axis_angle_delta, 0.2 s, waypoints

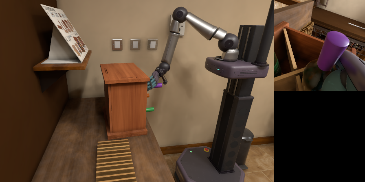R 588 -29 240, 92 6 -39, -7 100 -2, 91, tips 15 -6 124, 21 100 125, 4 100 125, -13 101 121, -28 99 105. Base. Camera 820 1027 631, -16 -92 -37, -99 17 2

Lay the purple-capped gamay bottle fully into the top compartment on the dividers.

position: 0.0 0.0 0.0; rotation: -1.00 -0.06 0.00 11.8; thumb: 0.0 0.0 0.0; index: 0.0 0.0 0.0; middle: 0.0 0.1 0.0; ring: 0.0 0.0 0.1; little: 0.0 0.1 0.0
